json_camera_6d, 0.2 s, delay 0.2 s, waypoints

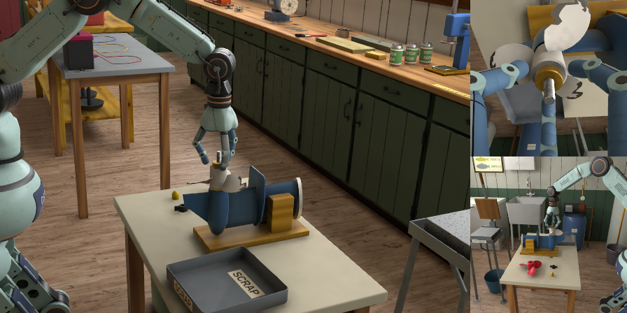R -43 10 1508, -2 93 37, 98 8 -15, 50, tips 0 -33 146, 28 16 147, -29 16 147. Base. Camera 796, 3 -93 -36
{"arm": {"position": [-0.043, 0.010, 1.508], "rotation": [0.174, -0.360, 0.917, 0.985, 0.084, -0.154], "gripper": 0.050, "thumb": [0.000, -0.033, 0.146], "index": [0.028, 0.016, 0.147], "middle": [-0.029, 0.016, 0.147]}, "base": [0.000, 0.000, 0.000]}

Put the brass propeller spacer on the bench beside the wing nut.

{"arm": {"position": [-0.043, 0.011, 1.508], "rotation": [0.174, -0.360, 0.916, 0.985, 0.081, -0.155], "gripper": 0.041, "thumb": [0.000, -0.029, 0.146], "index": [0.024, 0.014, 0.147], "middle": [-0.024, 0.013, 0.147]}, "base": [0.000, 0.000, 0.000]}
